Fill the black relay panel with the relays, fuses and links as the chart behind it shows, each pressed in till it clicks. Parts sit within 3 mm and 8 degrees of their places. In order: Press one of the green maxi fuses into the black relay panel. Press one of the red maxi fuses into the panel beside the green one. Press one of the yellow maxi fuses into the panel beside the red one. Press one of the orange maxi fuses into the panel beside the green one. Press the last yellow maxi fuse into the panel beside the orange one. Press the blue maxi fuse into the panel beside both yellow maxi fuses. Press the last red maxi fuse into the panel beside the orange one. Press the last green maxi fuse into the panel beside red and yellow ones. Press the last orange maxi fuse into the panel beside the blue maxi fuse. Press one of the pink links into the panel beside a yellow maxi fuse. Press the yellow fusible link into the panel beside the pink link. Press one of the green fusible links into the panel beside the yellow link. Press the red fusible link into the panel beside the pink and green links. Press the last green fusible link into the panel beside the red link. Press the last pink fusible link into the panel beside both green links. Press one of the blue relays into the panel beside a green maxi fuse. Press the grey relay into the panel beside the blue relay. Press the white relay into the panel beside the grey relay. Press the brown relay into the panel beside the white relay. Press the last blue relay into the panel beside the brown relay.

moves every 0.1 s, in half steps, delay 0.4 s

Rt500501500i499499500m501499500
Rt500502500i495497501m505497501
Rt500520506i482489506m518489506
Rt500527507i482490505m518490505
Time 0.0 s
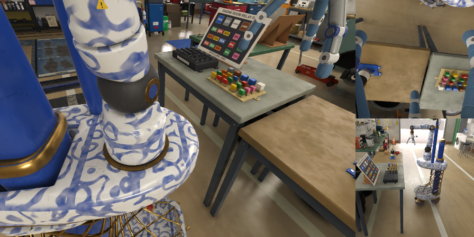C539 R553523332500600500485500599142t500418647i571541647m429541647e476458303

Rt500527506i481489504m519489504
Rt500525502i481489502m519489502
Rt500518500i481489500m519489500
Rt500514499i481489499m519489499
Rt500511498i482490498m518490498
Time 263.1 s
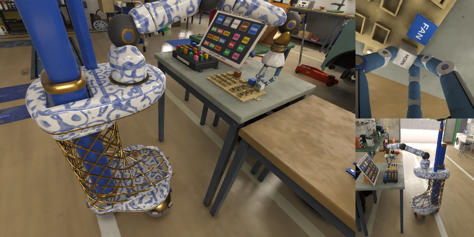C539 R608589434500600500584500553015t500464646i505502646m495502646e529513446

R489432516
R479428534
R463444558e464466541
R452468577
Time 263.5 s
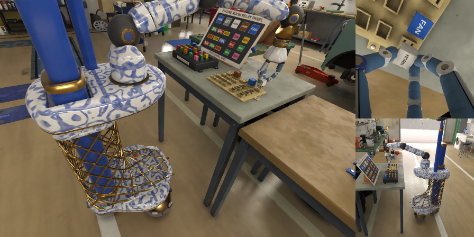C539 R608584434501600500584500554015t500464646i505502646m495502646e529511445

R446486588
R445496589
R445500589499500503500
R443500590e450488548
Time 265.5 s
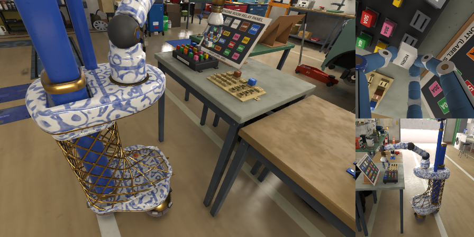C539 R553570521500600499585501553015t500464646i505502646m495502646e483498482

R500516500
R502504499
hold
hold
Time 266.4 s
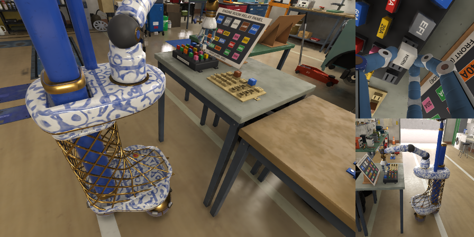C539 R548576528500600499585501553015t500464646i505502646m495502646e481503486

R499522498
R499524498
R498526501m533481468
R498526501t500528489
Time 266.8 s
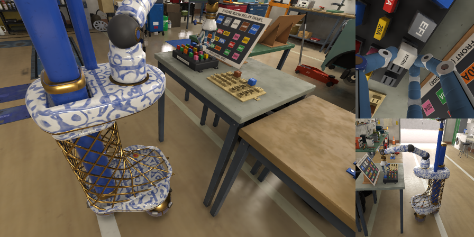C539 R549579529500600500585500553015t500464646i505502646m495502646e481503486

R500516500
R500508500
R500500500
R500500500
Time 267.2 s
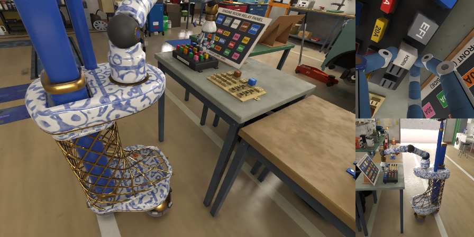C539 R549581528500600500585500553015t500465645i505502646m495502646e482504486

hold
R500500500
hold
Rt500526490i470483473m531483472
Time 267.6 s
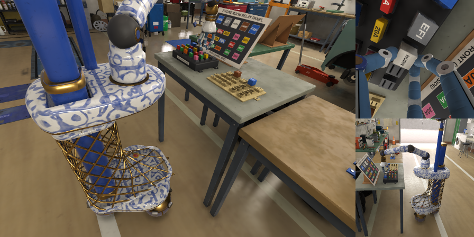C539 R549581528499600500585500553015t500465645i505502646m495502646e482504486

R500498500t500519494i476487481m525486480
R503496501t500513497i482490488m519490487
Rt500510498i486493491m515492490
Rt500508499i489495494m512494493
Rt500507499i491496495m510495495
R500498500t500506499i492497496m509496495
Rt500498500i500501500m499501500
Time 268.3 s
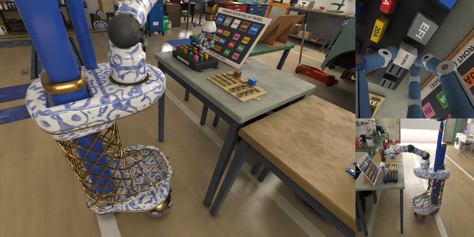C539 R549581529500600500585500553016t500464646i505502646m495502647e482504486

hold
Ri501501500
Rt500498500i501501500m499501500
hold
Ri501501500
Rm499501500
hold
Ri501501500
Rm499501500
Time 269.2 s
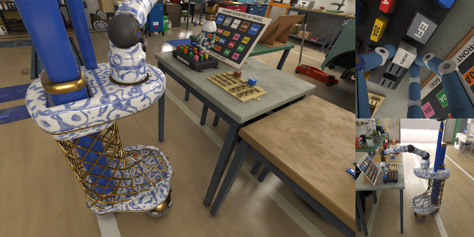C539 R549580529500600500585500553024t500459647i508504647m492504648e482504486

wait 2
R502486499
R504472495e496494498
R512466478
R524472459
R539482438
R547492424
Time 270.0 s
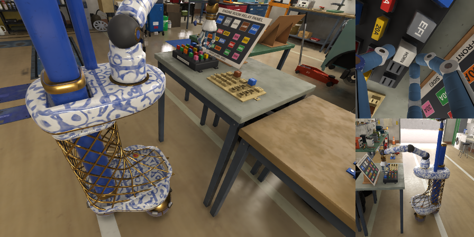C539 R549579529500600500585500553026t500459647i509505647m491505648e482504486

R550498414
R552500410e529490479
R555498411e532496480
R555500411
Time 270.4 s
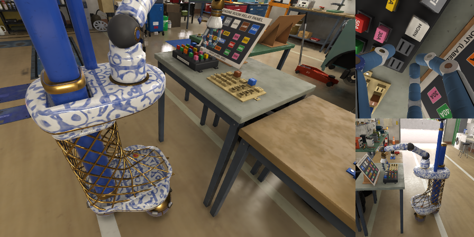C539 R556574518500600500585500553026t500459647i509505647m491505648e484500483

R555498411
R554500409
R554500409e544506472
R554502412499500498500
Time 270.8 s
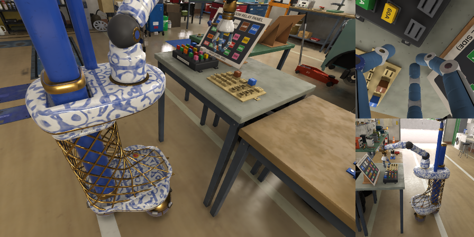C539 R568573499500600500585500553026t500459647i509505647m491505648e490497478

R551512419
R546524426
R533538447
R519548467
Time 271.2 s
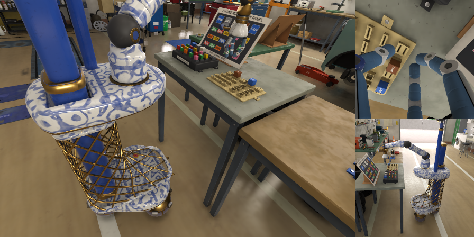C539 R580573480499600500585500553026t500459647i509505647m491505648e500497472

R509546485
R502540496
R500530500
R500522500
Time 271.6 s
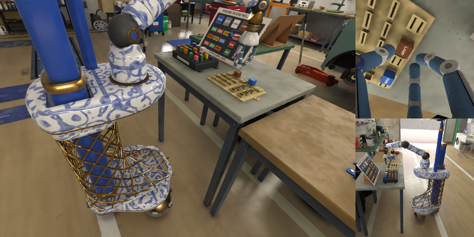C539 R589580466500600500584500553026t500459647i509505647m491505648e509500466

hold
R498502501
R498500501e497506507
hold
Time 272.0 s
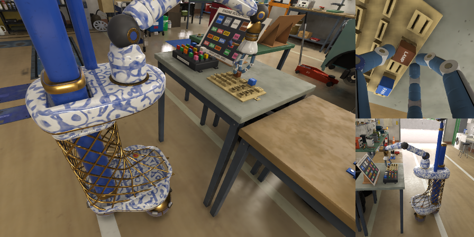C539 R590588465500600500585500553026t500459647i509505647m491505648e512503466

R500500500
Rt500503500i497498500m504498499
Rt500505500i495497500m506497499
Rt500505500i495497499
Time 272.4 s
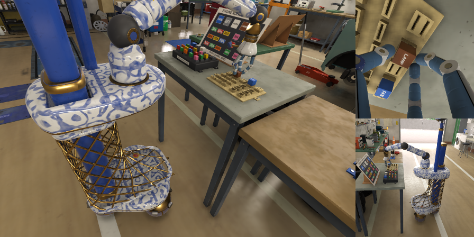C539 R589589465500600500585500553026t500459647i509505647m491505648e512504466

Rt500502500i496498499
R499500498t500511497i486492490m514492490
Rt500522492i474485478m526485478
Rt500531487i466481467m533481467
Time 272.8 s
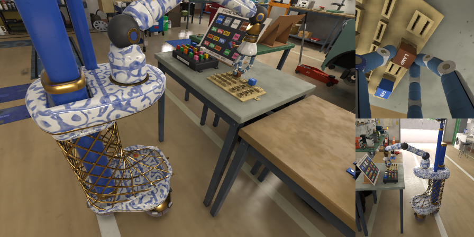C539 R589589465500600500585500553021t500461647i508504648m493504647e512505467

Ri467482469m532482469
R498498501i467482469m532482469
R500488500
R500476500
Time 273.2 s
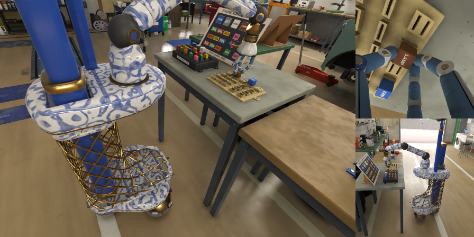C539 R589589465500600500585500553016t500464646i506502646m495502646e512504467

R500460500
R498446504
R491434515
R481430533
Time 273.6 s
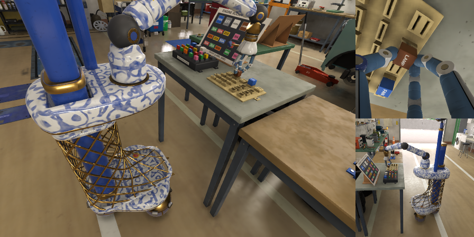C539 R589588465500600500585500553015t500464646i505502646m496502646e511504466

R466446555e463478521
R454468574e455486530
R447486585e455492533
R445494586
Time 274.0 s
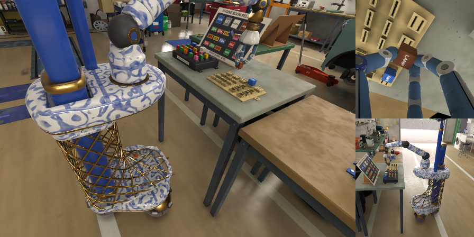C539 R588575467500600500585500553015t500465646i505502646m496502646e509499465

R446498588
R448500587
R447500585499498503500
R447502585e466512528
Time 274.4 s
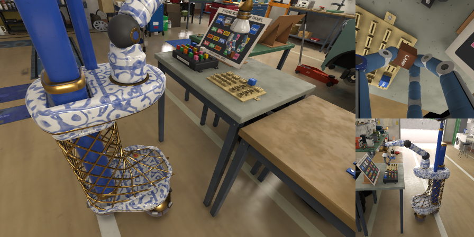C539 R577569483501600500585500553015t500465646i505502646m496502646e499495471

R449504581501500502500e468516527
R456508573
R465518557
R474526542
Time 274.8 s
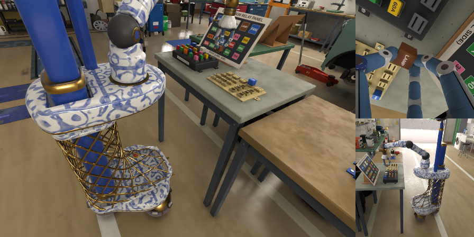C539 R567569500500600499584500554015t500465646i505502646m496502646e491495476

R485528521
R496524505
R500514500
hold
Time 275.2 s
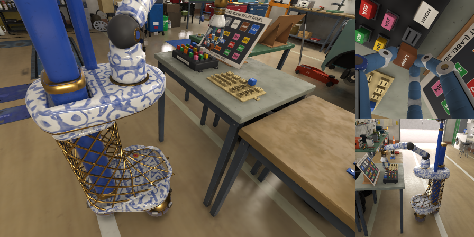C539 R556572516499600499584501554015t500465646i505502646m496502646e485498482

hold
hold
R500504500
R500510500
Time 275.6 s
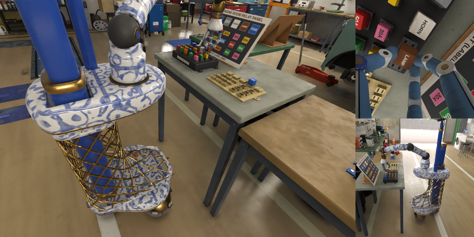C539 R555576518499600500584501554015t500465646i505502646m496502646e484500483

R500514500502502499500
R500516500
R498518501
R500522500
R500524500
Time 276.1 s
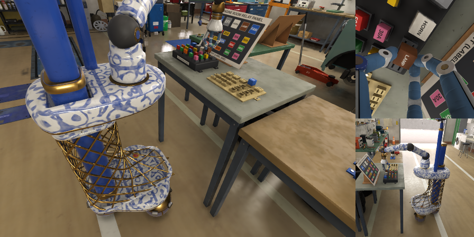C539 R555577518499600500584501554015t500465646i505502646m496502646e484500483

R499526498
R500524500
hold
R500508500
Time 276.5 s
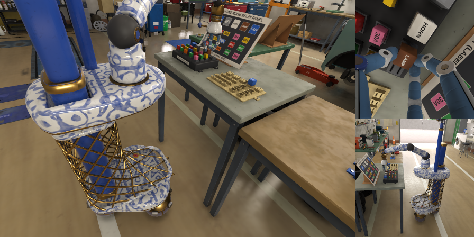C539 R555580518500600501585500553015t500465646i505502646m496502646e484501484

R500500500
R500500500
hold
hold
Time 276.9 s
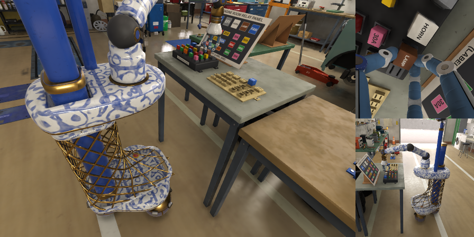C539 R555581518500600501585500553015t500465645i505502646m496502646e485502484

R500498500t500523492i472484477m527484477
R503496501t500516496i479488485m520488485e499506506
Rt500512497i484491489m515491489
Rt500509498i487493492m512493492
Rt500508498i489495494m510495494
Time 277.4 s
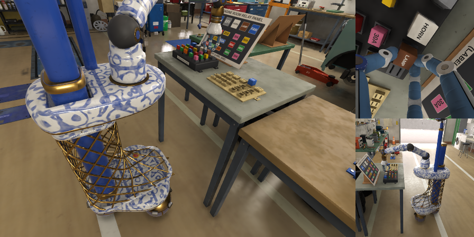C539 R555581518500600501585500553015t500465646i505502646m496502646e484501484

Rt500506498i491496495m508496495
Rt500498500i500501500m499501500
Rt500497500
Rt500497500i501501500
Ri501501500m499501500
hold
Ri501501500
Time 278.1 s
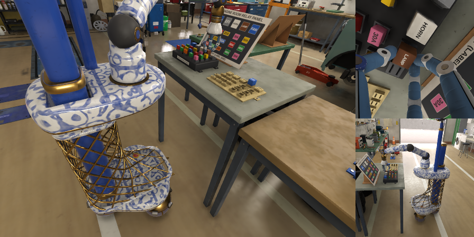C539 R555581519500600501585500553018t500462646i506503647m494503647e484502484

Rm499501500
hold
Ri501501500
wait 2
R500484500
R502470496
R512468478
R526474458
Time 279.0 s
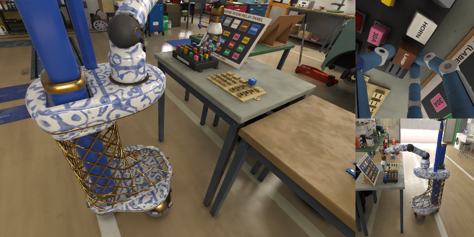C539 R555581518500600501585500553025t500459646i509505647m491505647e484502484

R539482438
R545492422
R552498413e534494479
R554500409
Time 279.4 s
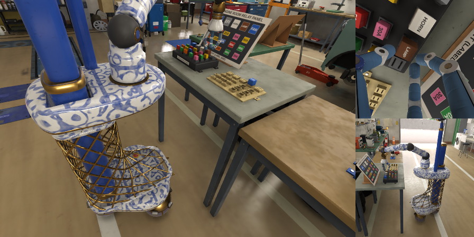C539 R557576517500600501585500553025t500459646i509505647m491505647e484500483

R555500411497498499500
R556498408
R556498408
R554500409e546508469
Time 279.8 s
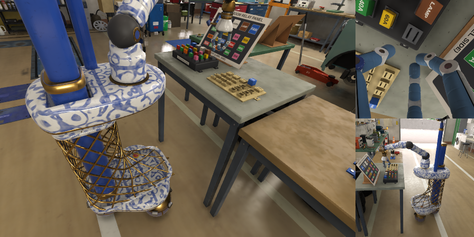C539 R566573501500600501585500553025t500459646i509505647m491505647e490497478

R555500411e546512469
R554500412e549512462
R556500408e551514456
R554504412e551518456
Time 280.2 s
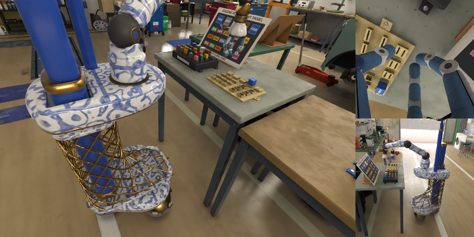C539 R579573481500600500584500554025t500459646i509505647m491505647e500496471

R551512419e548522456
R546524426e544528458
R533538447e534528472
R521548466e522526486
